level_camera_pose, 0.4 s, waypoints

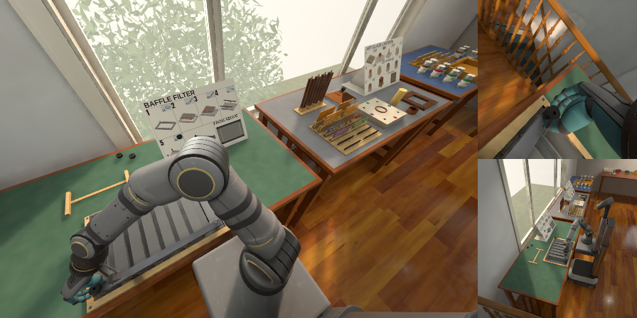R -392 598 47, 0 100 0, -78 0 -62, 23, tips 12 20 105, 20 56 105, 5 56 105. Base. Camera 651, 0 76 65, 100 0 0
R402649262500600500422500438023t500500500i500500500m500500500 B500500500

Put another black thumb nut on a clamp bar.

R402650262500600500405500468021t500502499i500499500m500499500
